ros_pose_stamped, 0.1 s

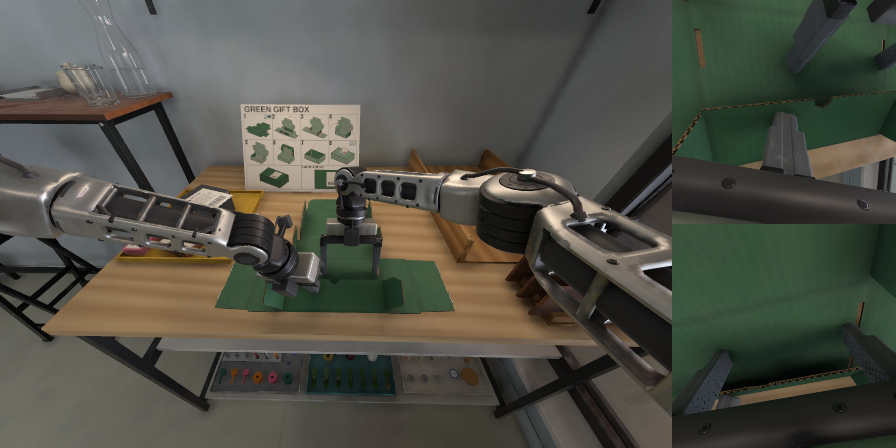R 469 -34 18, -38 1 -92, -2 -100 0, 110. L 408 49 32, 24 -36 -90, -28 -92 29, 0. Base. Head 0 40. Camera 123 0 448, 77 0 -64, 0 -100 0
right_pose: {position: {x: 0.4691, y: -0.0339, z: 0.0175}, orientation: {x: -0.981, y: 0.008, z: 0.194, w: 0.002}}
right_gripper: {position: 0.1100}
left_pose: {position: {x: 0.4084, y: 0.0489, z: 0.0323}, orientation: {x: 0.968, y: -0.118, z: 0.142, w: 0.168}}
left_gripper: {position: 0.0000}
base: {forward: 0.0000, left: 0.0000, turn_left: 0.000}
head: {pan: -0.001, tilt: 0.700}

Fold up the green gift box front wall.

right_pose: {position: {x: 0.4661, y: -0.0341, z: 0.0076}, orientation: {x: -0.980, y: 0.006, z: 0.199, w: 0.001}}
left_pose: {position: {x: 0.4132, y: 0.0519, z: 0.0271}, orientation: {x: 0.969, y: -0.115, z: 0.143, w: 0.163}}
base: {forward: 0.0000, left: 0.0001, turn_left: 0.000}
head: {pan: 0.001, tilt: 0.699}
